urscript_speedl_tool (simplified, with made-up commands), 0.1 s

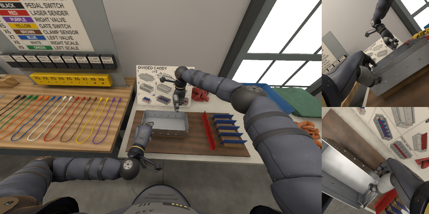R 97 504 439, 3 70 -72, -2 72 69, 22, tips 15 21 124, 15 72 126, 6 43 74, -10 41 66, -21 39 60. L -51 506 303, 16 70 70, -16 72 -68, 21, tips 15 -22 125, 15 -72 126, 6 -44 74, -10 -41 66, -21 -39 60. Base. Camera 1393, 0 74 68, 100 0 0

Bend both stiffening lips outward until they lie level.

right: speedl(in_tool([0.002, 0.054, 0.051, 0.00, 0.00, 0.00]), a=5)
right: rq_move(214)
right: set_thumb([0.000, 0.000, 0.000])
right: set_index([0.001, -0.021, 0.001])
right: set_middle([0.000, 0.000, 0.000])
right: set_ring([0.000, 0.000, 0.000])
right: set_little([0.000, 0.000, 0.000])
left: speedl(in_tool([0.001, 0.057, 0.057, 0.00, 0.00, 0.00]), a=5)
left: rq_move(215)
left: set_thumb([0.001, -0.022, 0.000])
left: set_index([0.001, 0.022, 0.000])
left: set_middle([0.000, 0.000, 0.000])
left: set_ring([0.000, 0.000, 0.000])
left: set_little([0.000, 0.000, 0.000])
set_base([0.000, 0.000, 0.00])
